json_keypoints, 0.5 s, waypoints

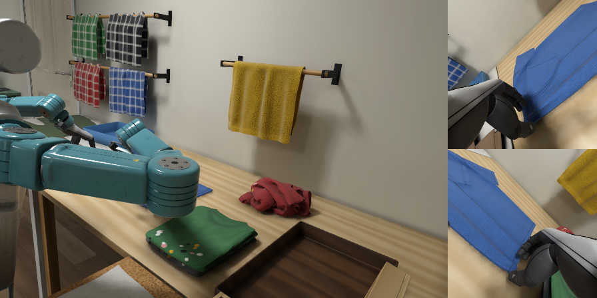R 485 -233 52, -7 0 -100, 100 -2 -7, 36, tips 15 22 125, 21 72 126, 4 73 125. L 494 203 52, -7 0 -100, -100 2 7, 36, tips 15 -21 124, 21 -72 126, 4 -72 125. Base. Camera -78 -877 462, 77 57 -28, 61 -79 8
{"right": {"points": [493.4, -232.7, 172.1, 457.4, -231.9, 54.3, 513.2, -233.2, 50.5], "thumb": [15.4, 21.7, 124.6], "index": [21.1, 72.5, 125.6], "middle": [4.1, 72.6, 125.5]}, "left": {"points": [501.9, 202.8, 171.5, 466.2, 203.7, 53.6, 521.7, 202.5, 50.0], "thumb": [14.6, -21.4, 124.4], "index": [21.3, -72.3, 125.5], "middle": [4.1, -71.9, 125.4]}, "base": [0.0, 0.0, 0.000]}

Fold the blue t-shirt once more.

{"right": {"points": [527.8, -233.1, 233.5, 499.7, -232.3, 113.5, 555.9, -233.5, 113.5], "thumb": [15.5, 21.4, 124.7], "index": [21.1, 72.6, 125.5], "middle": [4.1, 72.8, 125.4]}, "left": {"points": [536.1, 184.2, 232.0, 508.0, 184.4, 112.0, 564.1, 183.2, 112.0], "thumb": [14.8, -21.7, 124.5], "index": [21.2, -72.6, 125.5], "middle": [4.1, -72.0, 125.4]}}
